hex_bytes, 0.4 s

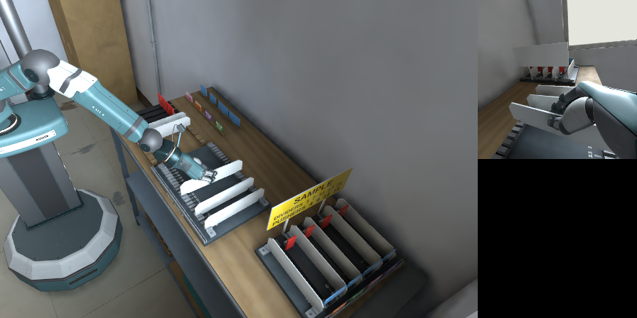R -32 839 742, 62 68 39, 53 1 -85, 0, tips 15 40 124, 24 53 125, 6 52 125. Base. Camera 948, 5 72 70, 100 -7 0

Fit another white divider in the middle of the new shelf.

7AA73384575E8015E0FFF800800800800800800800800800800800800
